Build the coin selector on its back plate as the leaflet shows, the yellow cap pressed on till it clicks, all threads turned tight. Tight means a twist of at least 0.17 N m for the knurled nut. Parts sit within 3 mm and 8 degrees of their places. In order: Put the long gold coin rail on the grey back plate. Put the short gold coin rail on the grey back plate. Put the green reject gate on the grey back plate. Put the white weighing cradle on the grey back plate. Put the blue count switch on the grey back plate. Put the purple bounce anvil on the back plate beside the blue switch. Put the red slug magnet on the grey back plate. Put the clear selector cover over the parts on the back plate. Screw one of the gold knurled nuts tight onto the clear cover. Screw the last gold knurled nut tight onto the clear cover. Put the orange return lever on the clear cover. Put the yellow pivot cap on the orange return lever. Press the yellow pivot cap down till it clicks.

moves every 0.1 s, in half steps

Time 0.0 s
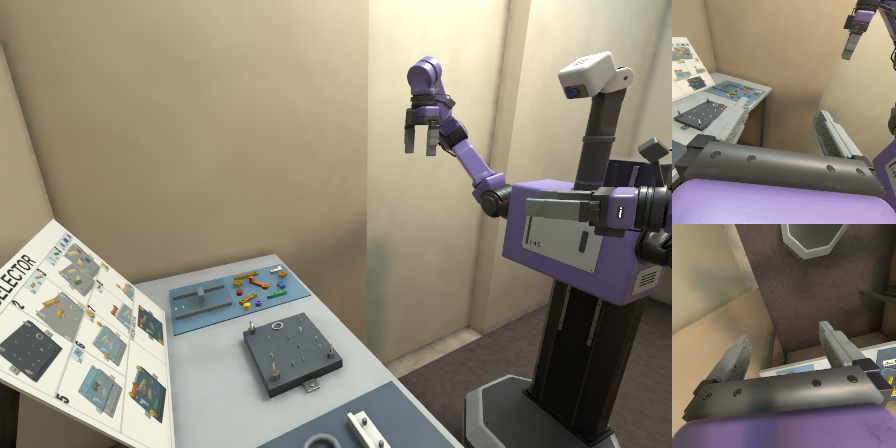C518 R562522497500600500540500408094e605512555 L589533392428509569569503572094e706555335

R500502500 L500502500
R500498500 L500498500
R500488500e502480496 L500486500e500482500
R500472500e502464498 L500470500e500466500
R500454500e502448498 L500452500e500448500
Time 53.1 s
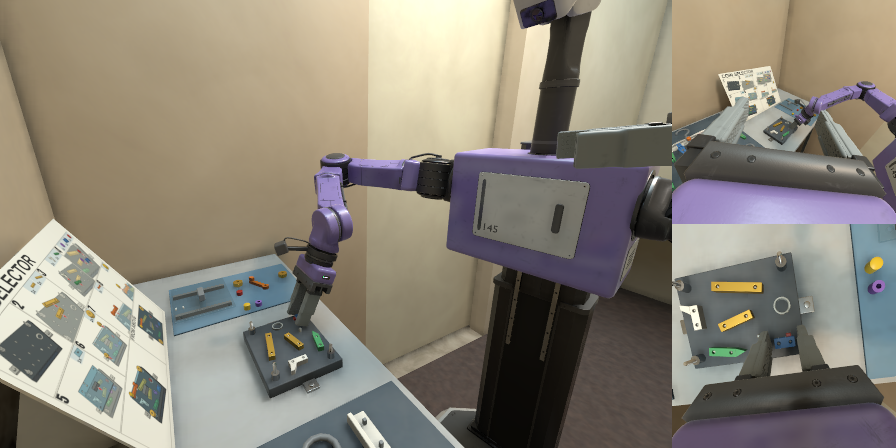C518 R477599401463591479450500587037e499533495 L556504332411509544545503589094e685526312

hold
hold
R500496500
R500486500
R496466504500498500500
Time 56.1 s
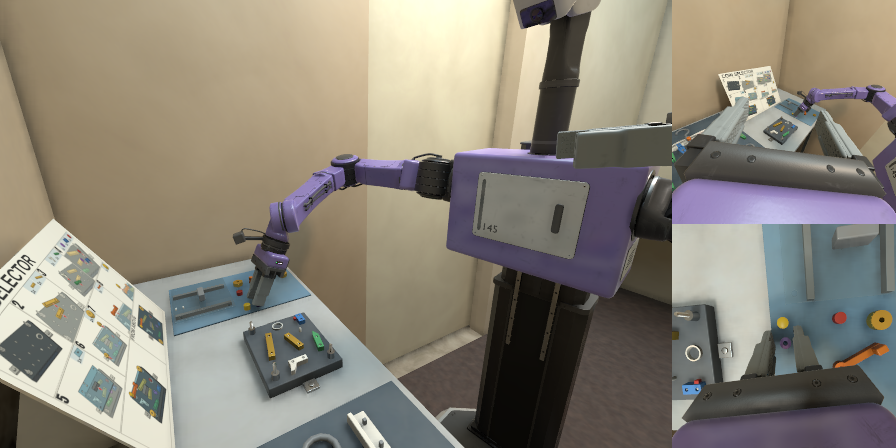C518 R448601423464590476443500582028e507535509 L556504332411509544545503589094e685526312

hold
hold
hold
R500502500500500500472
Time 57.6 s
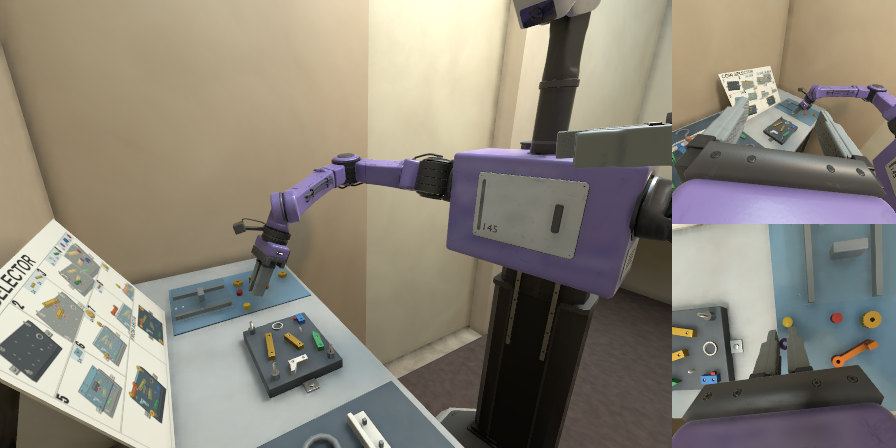C518 R450593422464590475443500582015e508534509 L556504332411509544545503589094e685526312

R570458424500492500500e479492471
R581480409500492498500
R587496403500492498500
R587502403500492500500
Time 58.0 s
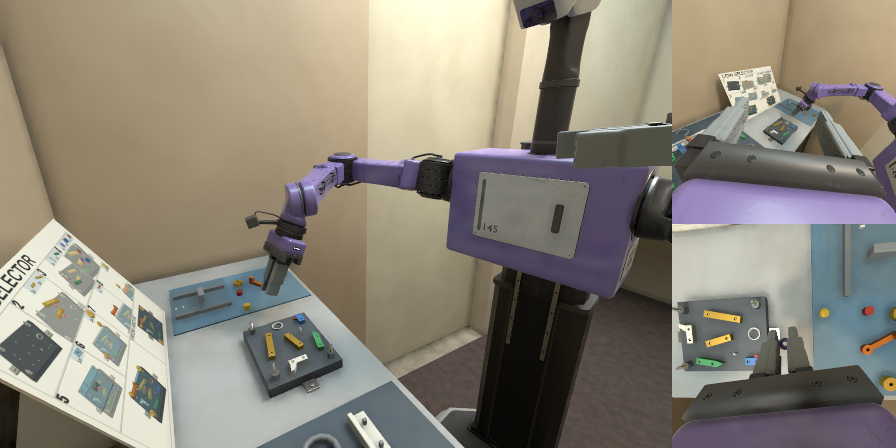C518 R462587408465590474440500580015e503533503 L556504332411509544544503590094e685526312

R583504409500490500500
R575506420500492500500
R556518440
R539532459498496500500e485508462
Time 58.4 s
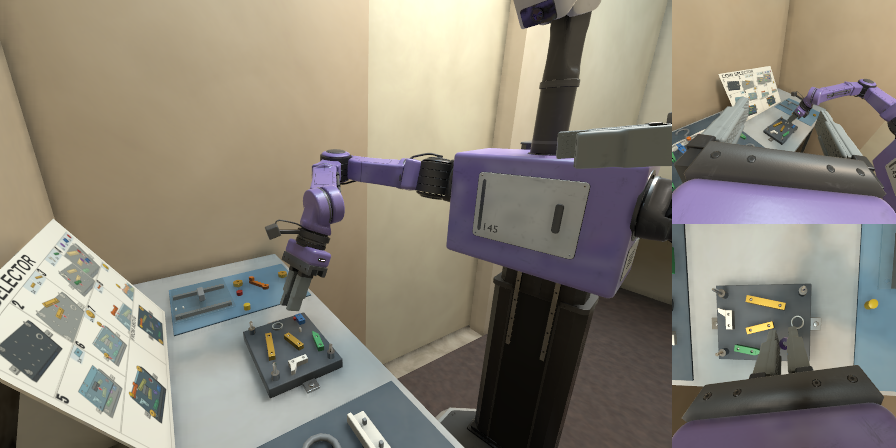C518 R475588393466590473436499577015e498530492 L556504332411509544544503590094e685526312

R519542479e491514482
R508544492
R500534500
R500522502
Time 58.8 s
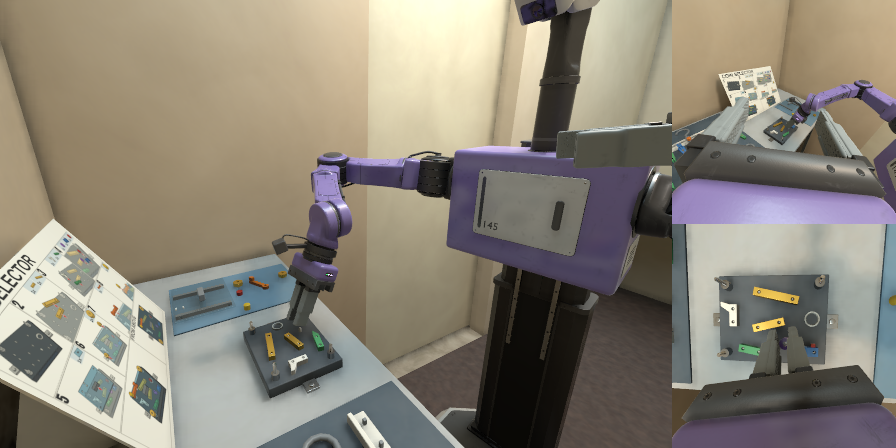C518 R478594391467590472435500576015e497532489 L556504332411509544544503590094e685525312

R500510500
hold
hold
hold
R500504500
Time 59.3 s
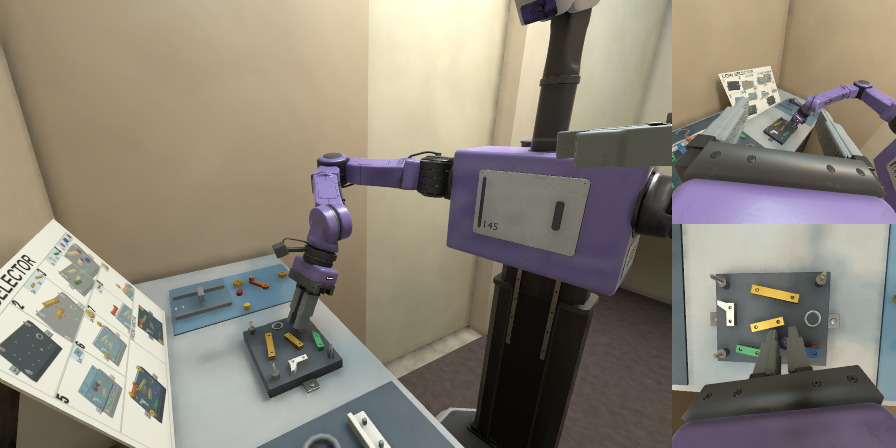C518 R478596391466590471435500576015e497532489 L556504332411509544545503589094e685525312

R498506500
R500510502
R500512502
R500516502
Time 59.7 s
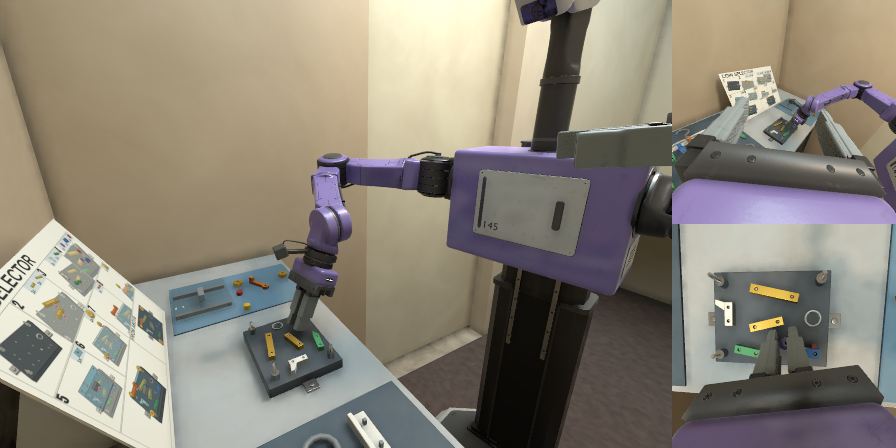C518 R478597391466590471435500576015e497533489 L556504332411509544545503589094e685525312

R500518500
R500516500
hold
hold
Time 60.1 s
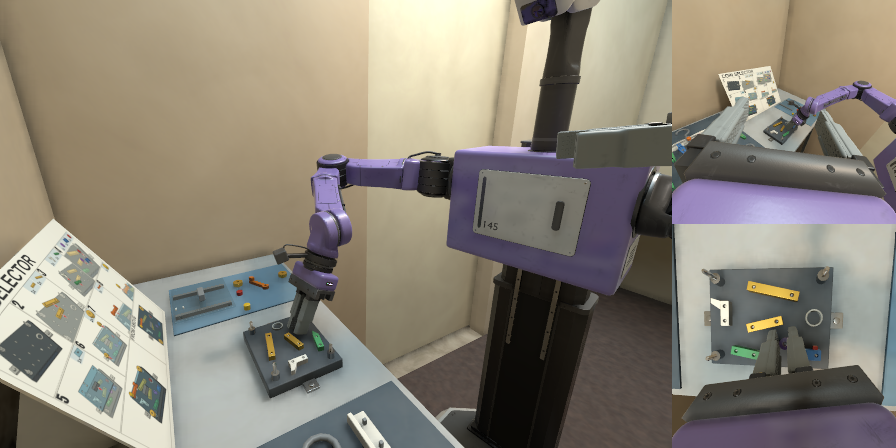C518 R478599391466590471435500576015e497533489 L556504332411509544545503589094e685525312

hold
R500502500500500500513
hold
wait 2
R500500500
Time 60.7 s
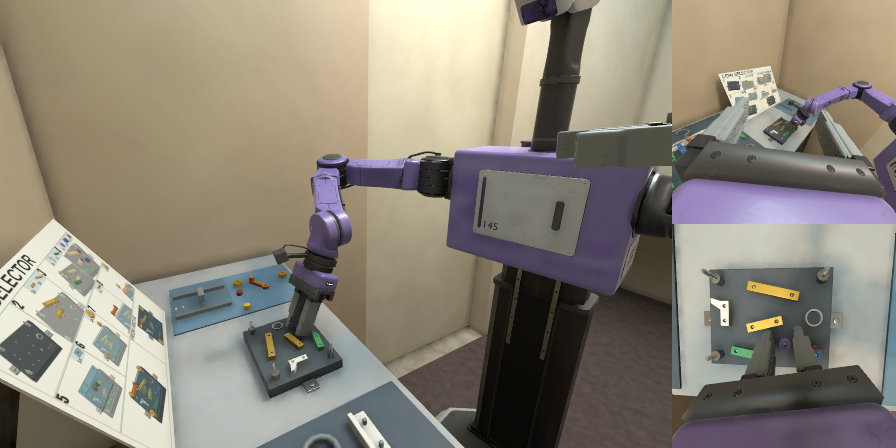C518 R478599391466590471435500576028e497533489 L556504332411509544545503589094e685525312

R500490500
R498478502
R492454508500502500500
R481438519500506500500
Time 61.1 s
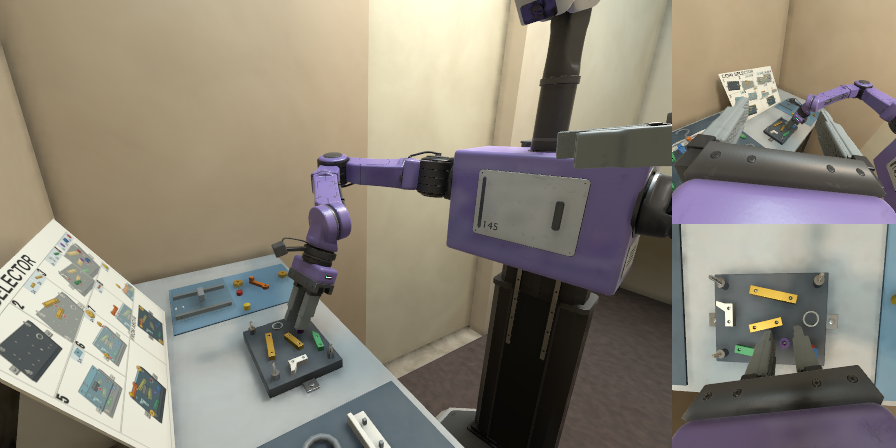C518 R477594392466590472436500577028e497532490 L556504332411509544545503589094e685525312

R459442539500512500500
R440462562500520500500
R424484578500524500500
R417498587500526500500
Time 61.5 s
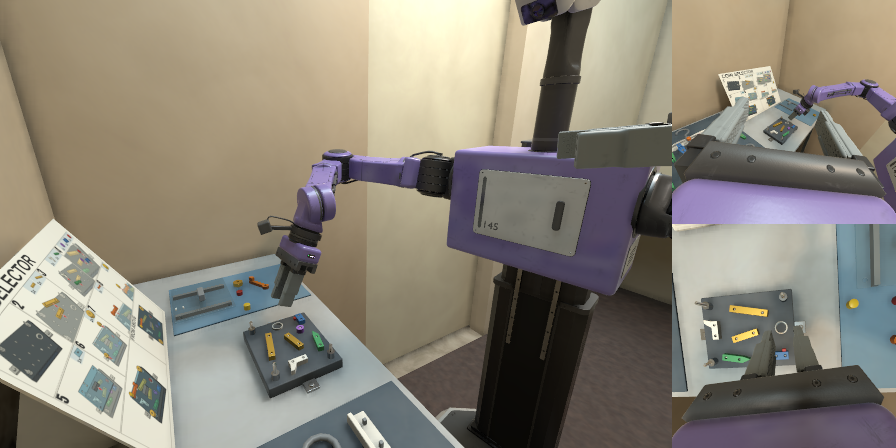C518 R469587400464590475443500582028e500530497 L556504332411509544545503589094e685525312

R413502589500526500500
R413504589500528500500
R413502589500528502500
R413502589500528502500
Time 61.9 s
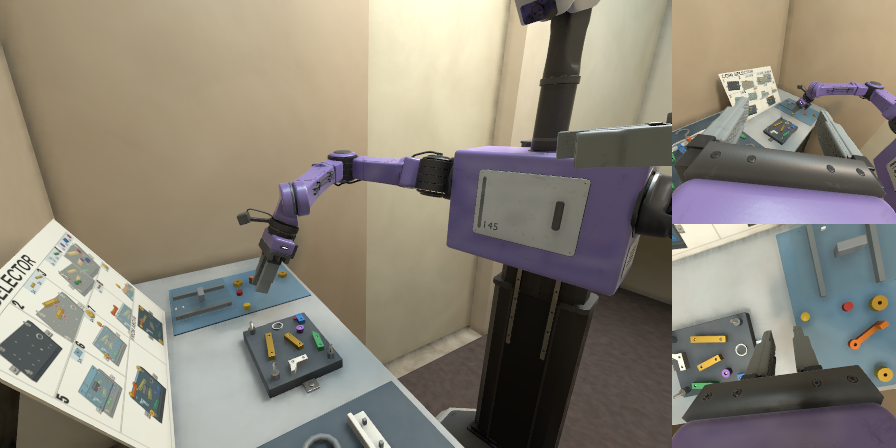C518 R452587417460590481458501591028e504531504 L556504332411509544545503589094e685525312

R413502589502528502500
R415502589502528502500
R421502583500526502500
R428504574500522502500
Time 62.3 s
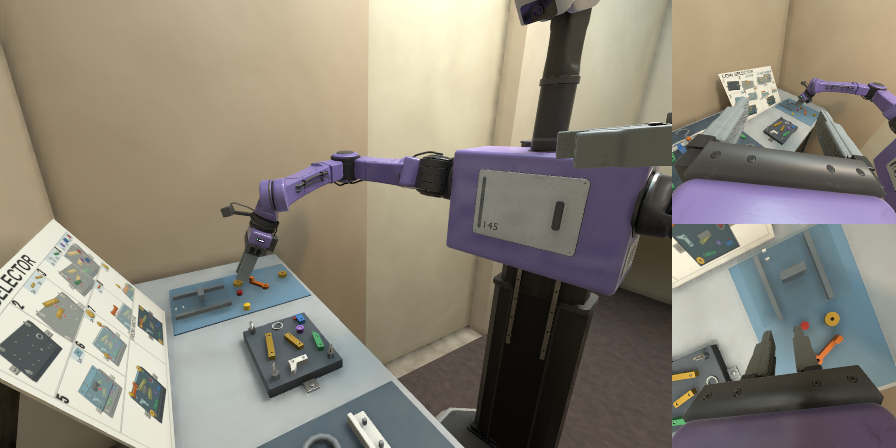C518 R438587431457589488473500596028e507532508 L556504332411509544545503589094e685525312

R446514556500516502500
R465526537500510500500
R483534517500506500500
R494534506
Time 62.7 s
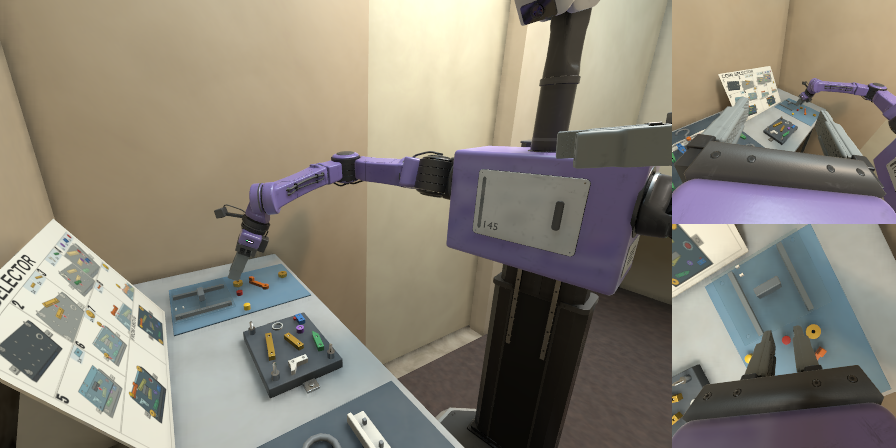C518 R432590437456589490479500598028e507533509 L556504332411509544544503590094e685525312

R500526500
R502518500
hold
hold
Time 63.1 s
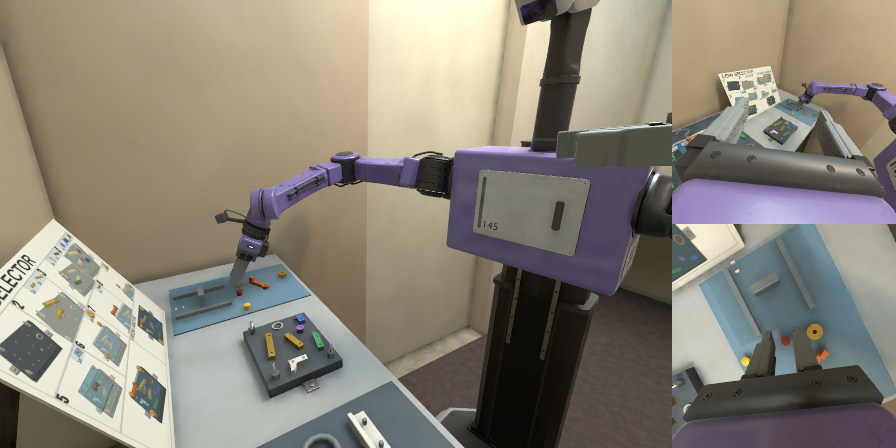C518 R432594437456589491479500598028e507533508 L556504332411509544545503589094e685525312

hold
R500510498
R500520498e498510498 Le500496500
R500532498
R502538500
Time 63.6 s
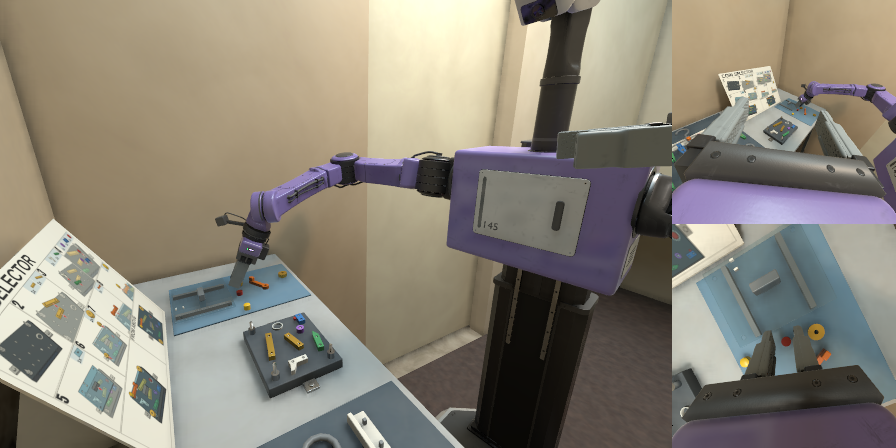C518 R432596437456589491479500598028e506534508 L556504332411509544545503589094e685525312

R500536500
R500530500
R500520498
hold
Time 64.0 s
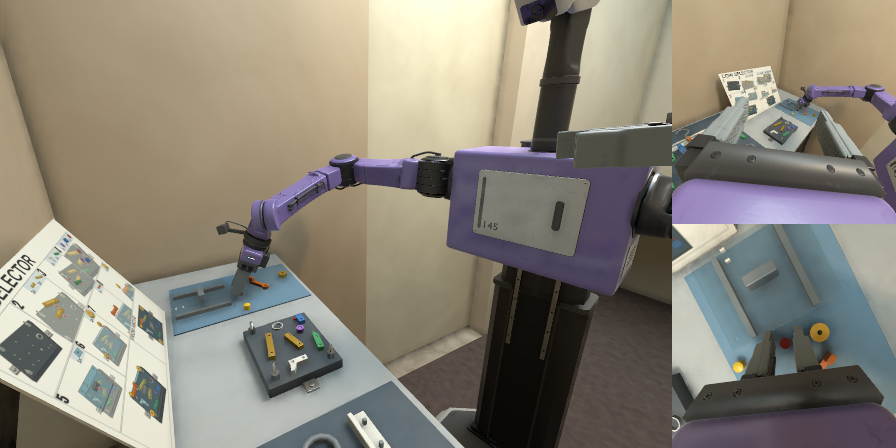C518 R432601437456589491480500598028e506535507 L556504332411509544545503589094e685525312

hold
hold
R500502500500500500472
hold
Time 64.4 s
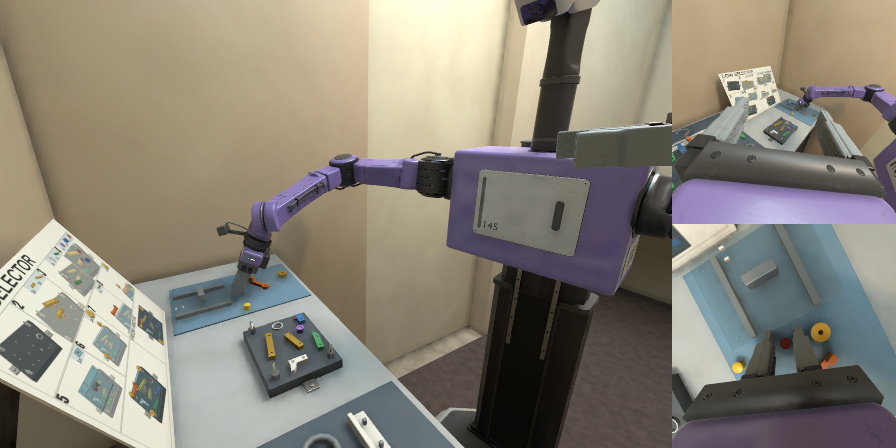C518 R432602437456589491479500598028e506535507 L556504332411509544545503589094e685525312

hold
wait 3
R502494500
R502480500
R504454496
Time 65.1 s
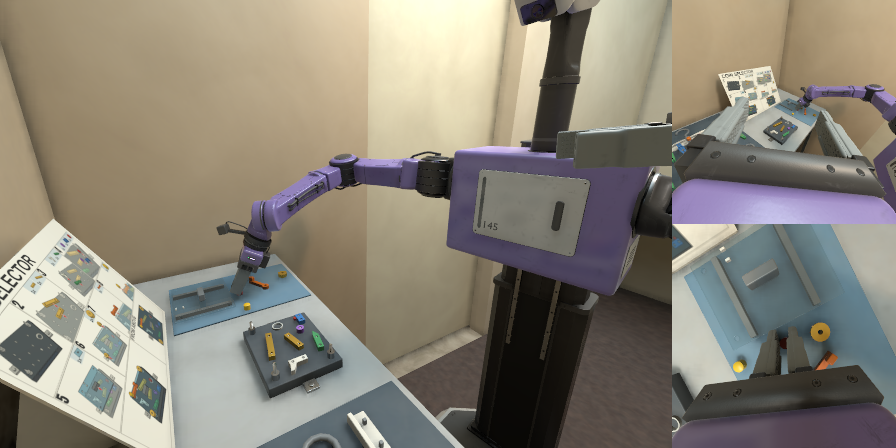C518 R432600437456589491479500598014e506535507 L556504332411509544545503589094e685525312

R510432488500496500500
R525428467500490500500
R544440445500484500500
R562466422500478500500
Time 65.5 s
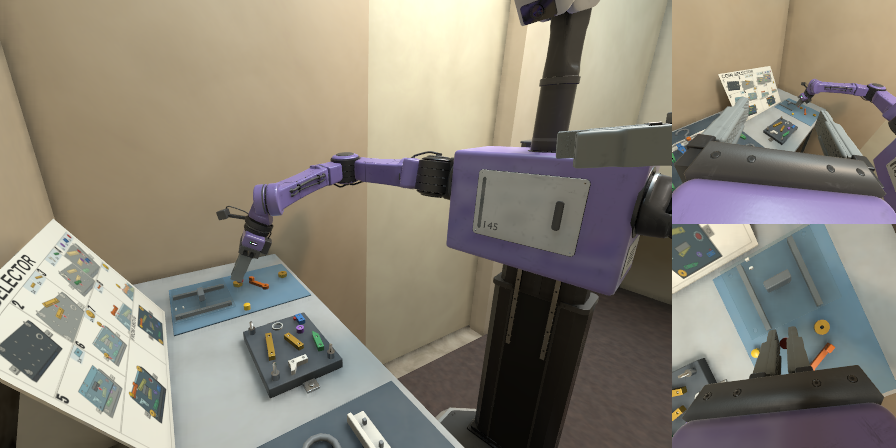C518 R435589433456589489475500597014e507533508 L556504332411509544545503589094e685525312

R571486408500474500500
R577498400500472500500
R579502397500472500500
R581502397500472500500
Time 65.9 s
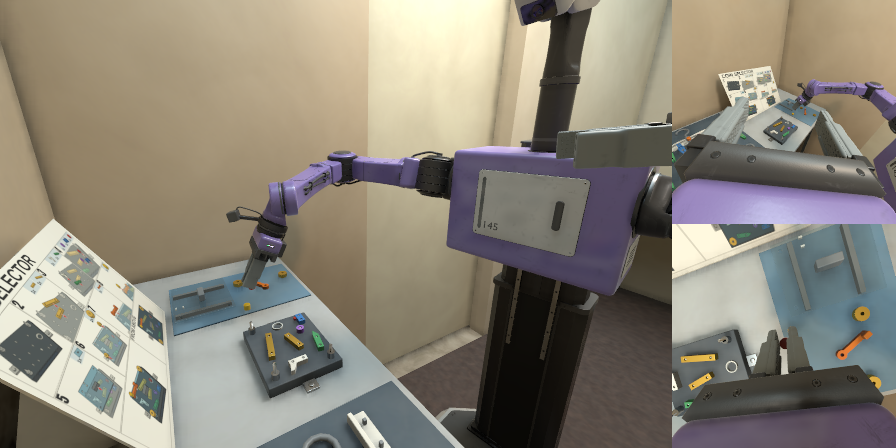C518 R448587417458589482461500592014e504532503 L556504332411509544544503590094e685525312

R579504399500472500500e475496455
R575504406500474498500
R565506416500478498500
R550518438500482498500
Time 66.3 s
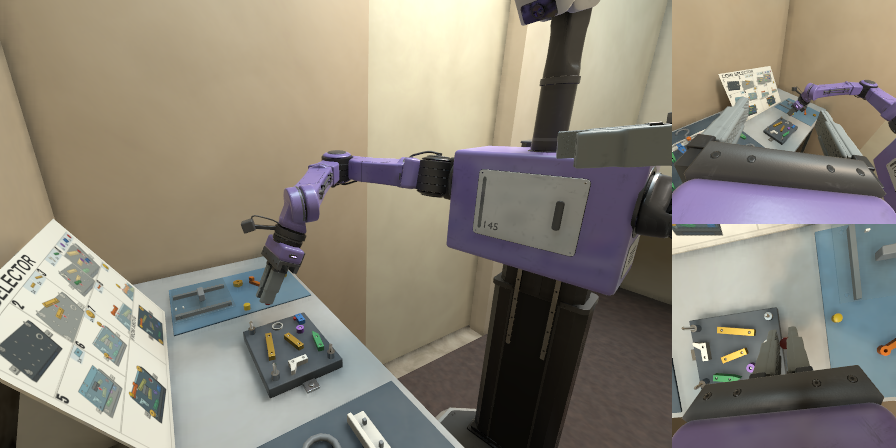C518 R461587400462589476447500585014e499531495 L556504332411509544544503590094e685525312

R533530459498488500500
R517542481
R506542492
R502532498
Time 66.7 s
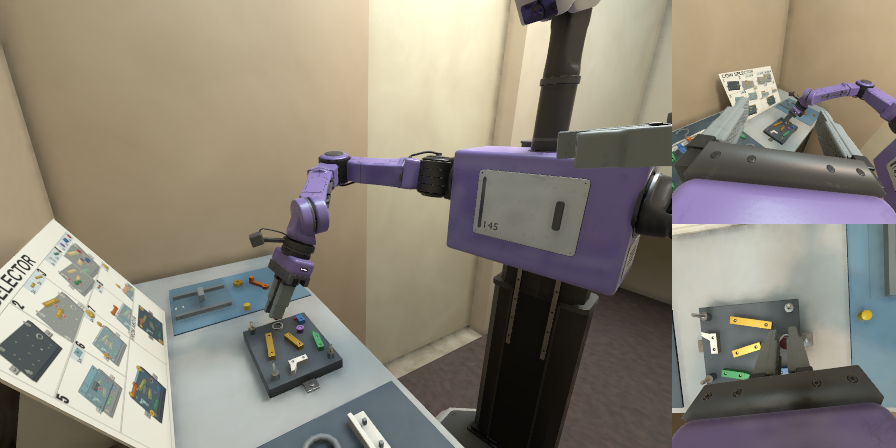C518 R465593395463589474443500582014e498531491 L556504332411509544545503589094e685525312

R500520500
R500510500
hold
hold
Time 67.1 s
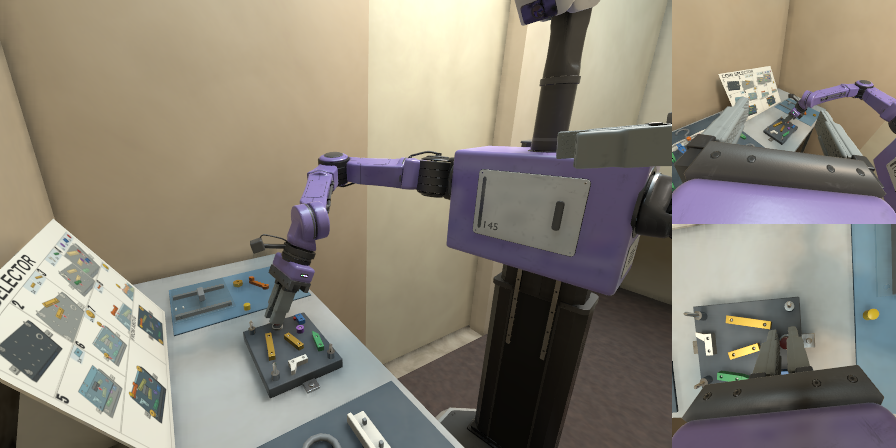C518 R465595395463589474443500582014e498532491 L556504332411509544545503589094e685525312

hold
R498504502
R498508502
R498510502
R500512500
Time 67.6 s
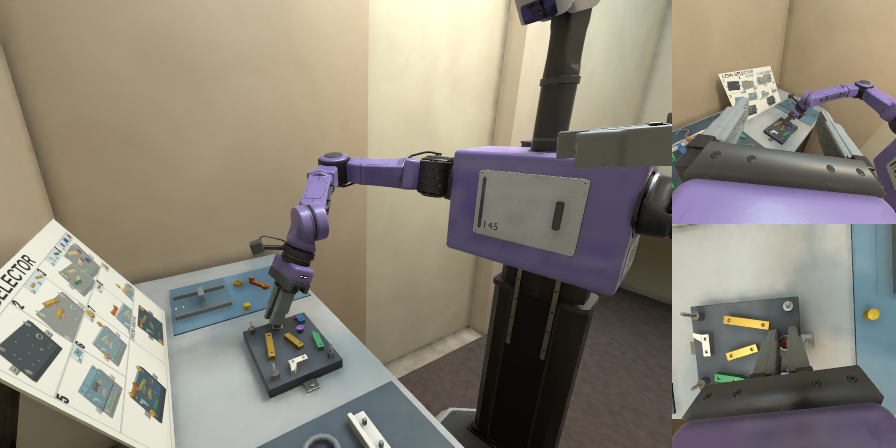C518 R465596395463589474443500582014e498532491 L556504332411509544545503589094e685525312

R500514500
R500514500
R500510500
hold
hold
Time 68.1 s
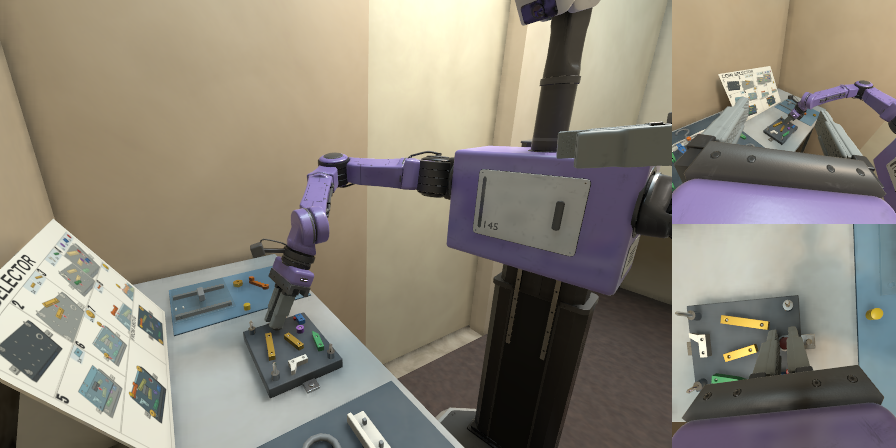C518 R465598395463589474443500582014e498533491 L556504332411509544545503589094e685525312

hold
R500504500502500500540
R500504500500500500540
R500504500500500500527
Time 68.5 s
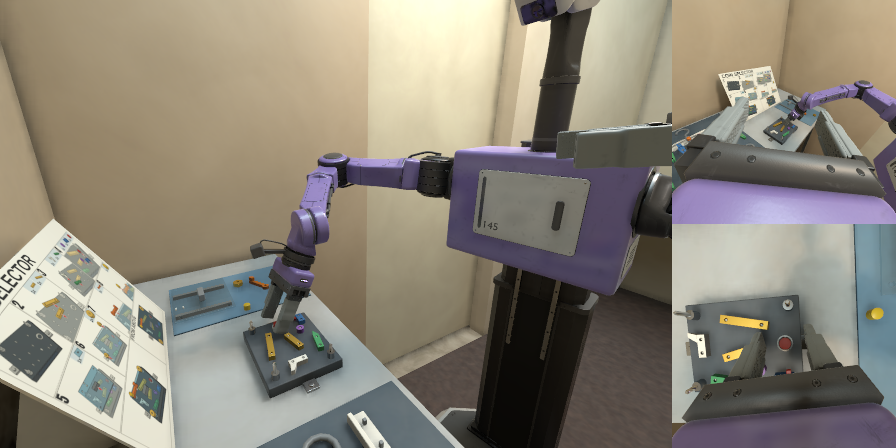C518 R465598395463589474443500582055e497533490 L556504332411509544545503589094e685525312

hold
R500496500
R500484500
R494464504
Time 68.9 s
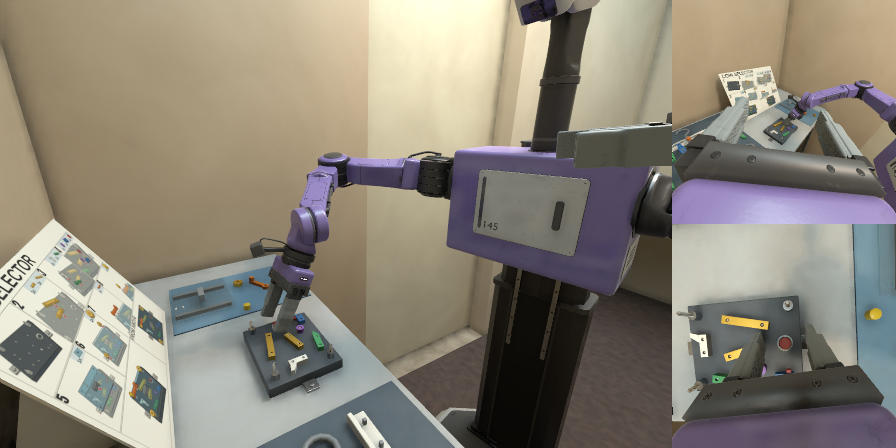C518 R465596395463589474443500582056e498532491 L556504332411509544545503589094e685525312

R482444511
R459442525500502500500e509494522
R427458542500504500500
R402482561500506500500
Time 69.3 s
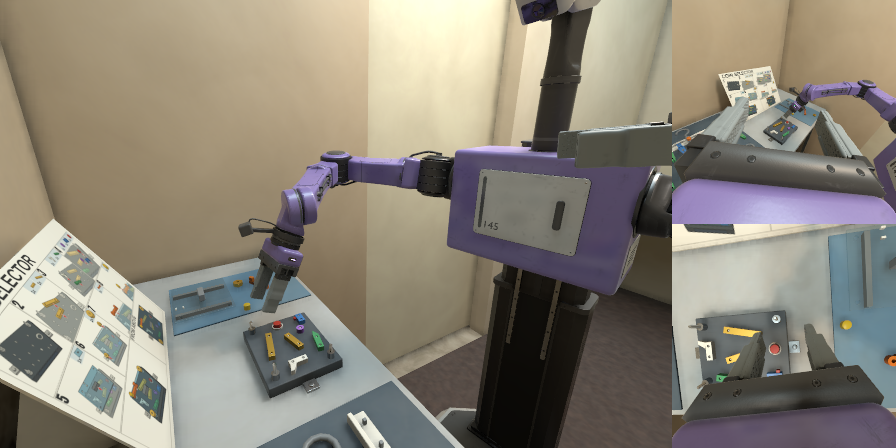C518 R457588400463589474444500583056e499531494 L556504332411509544545503589094e685525312

R384496570500506500500
R378500574500506502500
R376502574500506502500
R378502574500506502500
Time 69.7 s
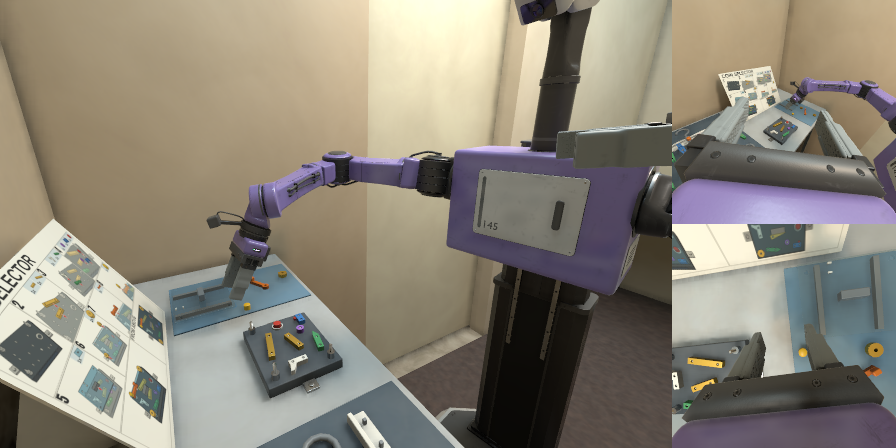C518 R439587410462589476446500584056e500531497 L556504332411509544544503590094e685525312

R378502574498506502500
R382504572498506502500e494508488
R390504568500506502500
R410508555500506502500
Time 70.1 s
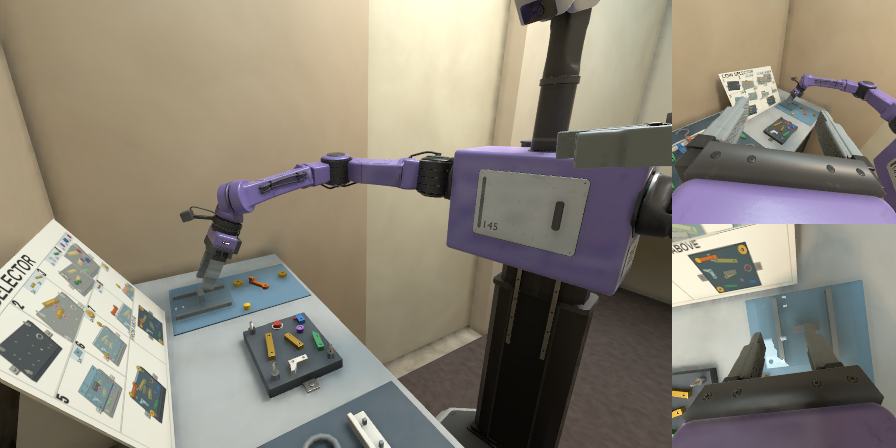C518 R417588424460589476449500586056e499532495 L556504332411509544544503590094e685525312

R437514538
R465522521
R484526509
R494522502
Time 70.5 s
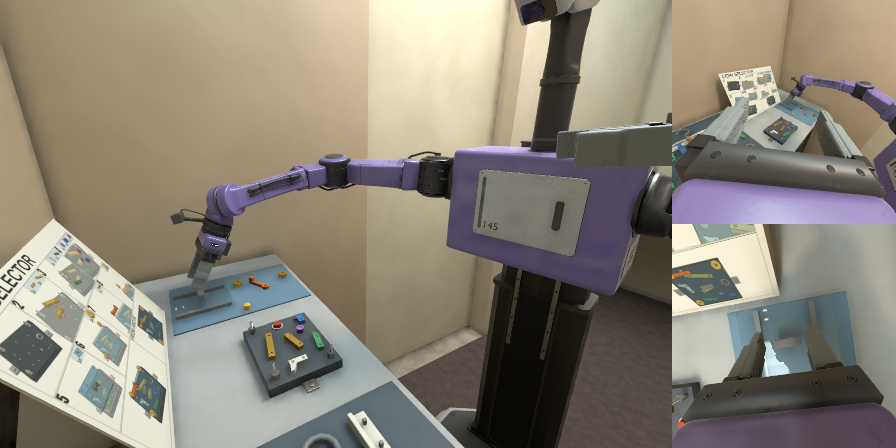C518 R410591428460589477451500587056e498533492 L556504332411509544544503590094e685525312

R498516500
hold
hold
hold
hold
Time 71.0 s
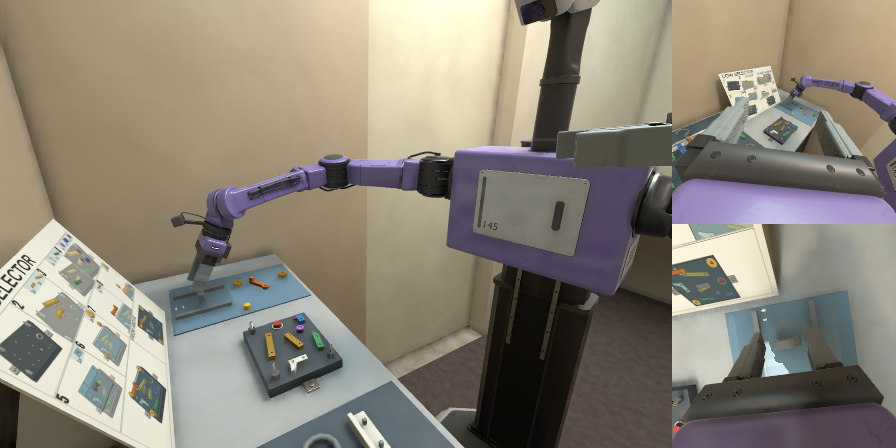C518 R410592428459588477451500587056e498534492 L556504332411509544545503589094e685525312

R502510502
R504518502
R504530502
R502534502
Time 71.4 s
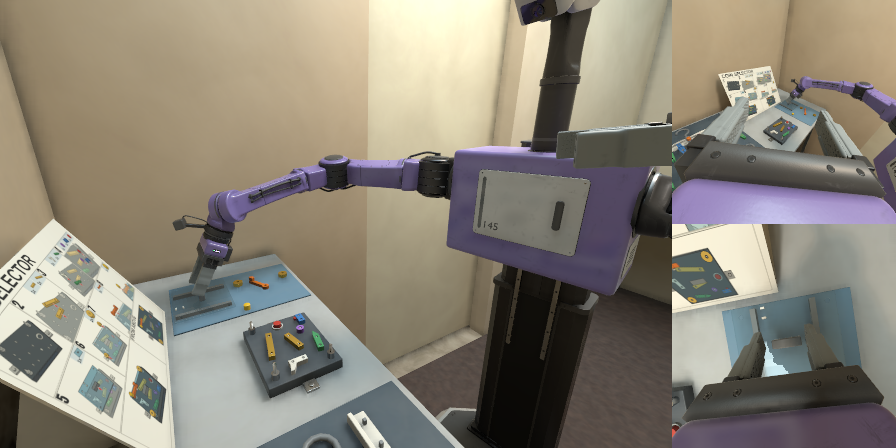C518 R411595428459588477451500587056e498534492 L556504332411509544545503589094e685525312

R500532502
R500526500
R500516500
R500510500
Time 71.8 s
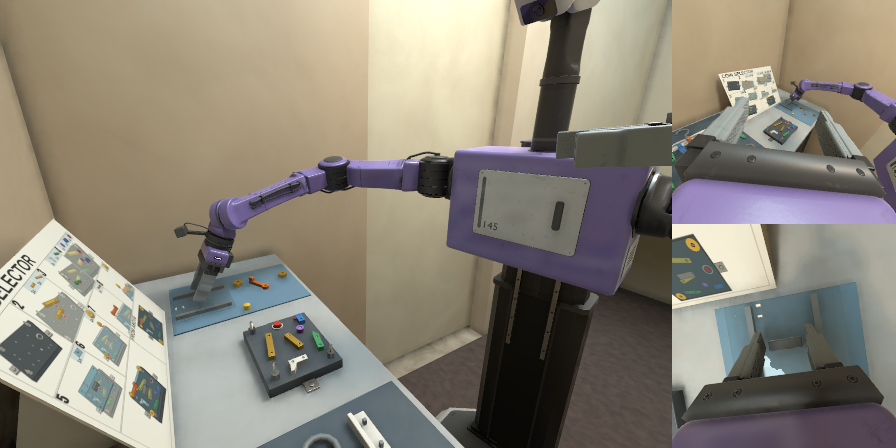C518 R411599428459588477451500587056e498535492 L556504332411509544545503589094e685525312

hold
hold
hold
R500502500500500500460
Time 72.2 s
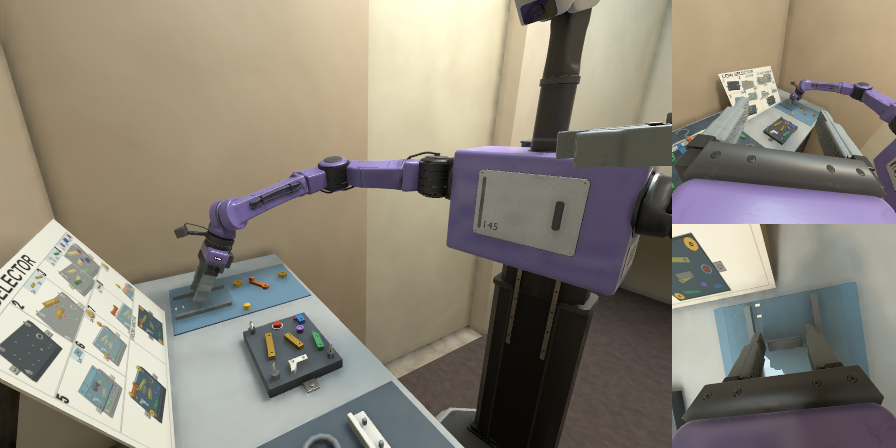C518 R411599428459588477451500587055e498535491 L556504332411509544545503589094e685525312

R500502500500500500460
R500502500500500500460
R500502500500500500490
R500502500500500500490
R500502500500500500490
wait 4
R500492500
R502478498
R506452496
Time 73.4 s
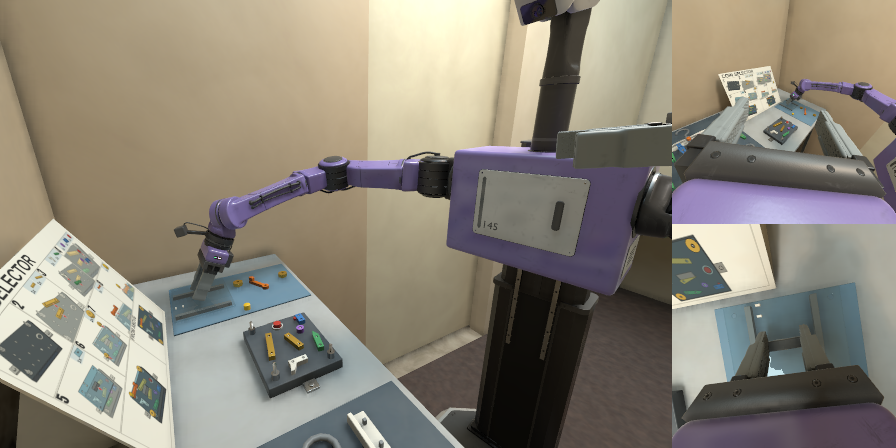C518 R411598428459588477451500587043e498535492 L556504332411509544545503589094e685525312

R516432489
R537432473
R563448454e509488520
R584474435e506492514
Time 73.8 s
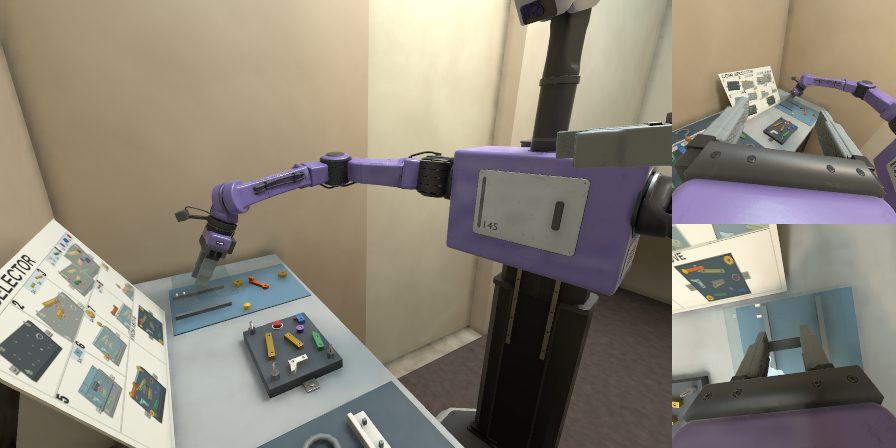C518 R416587424459588477451500587043e499532494 L556504332411509544545503589094e685525312

R598490427e504498510
R604500421
R606502421
R606502421
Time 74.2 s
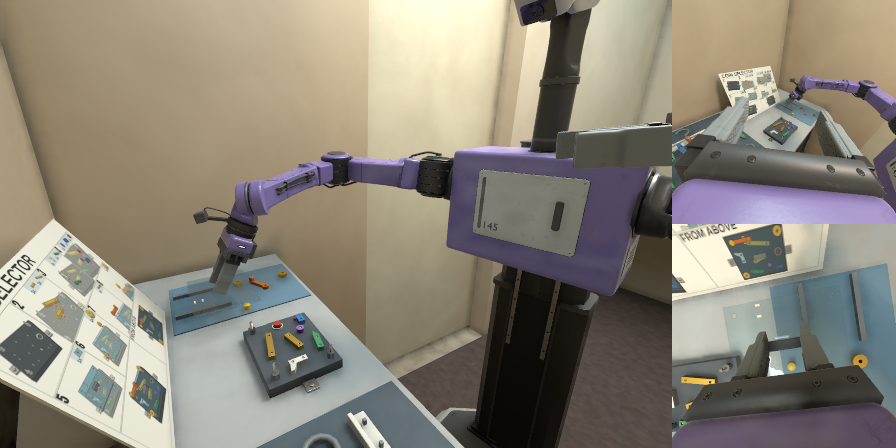C518 R432586412459588477451500587043e499531495 L556504332411509544545503589094e685525312

R608502421
R608502421
R608502421e487490464
R606502421e485496456
